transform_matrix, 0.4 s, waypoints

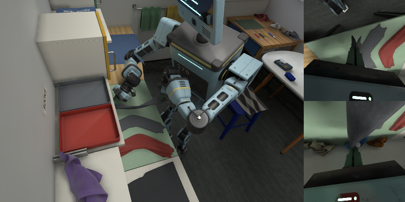R 526 -238 119, 76 -8 -64, 11 99 0, 3. L 272 -56 174, 8 -12 -99, 80 59 0, 3. Base. Camera 910 406 1012, -51 -42 -75, -72 69 10
right matrix: -0.640 0.109 0.761 0.526 0.069 0.994 -0.084 -0.238 -0.765 -0.001 -0.644 0.119; gripper: 0.003
left matrix: -0.589 0.804 0.082 0.272 0.796 0.595 -0.115 -0.056 -0.141 -0.003 -0.990 0.174; gripper: 0.003
base: 0.000 0.000 0.000

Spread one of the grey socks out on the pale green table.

right matrix: -0.666 0.106 0.738 0.554 0.071 0.994 -0.079 -0.207 -0.742 -0.001 -0.670 0.107; gripper: 0.000
left matrix: -0.590 0.804 0.079 0.295 0.796 0.595 -0.110 -0.023 -0.136 -0.002 -0.991 0.151; gripper: 0.000
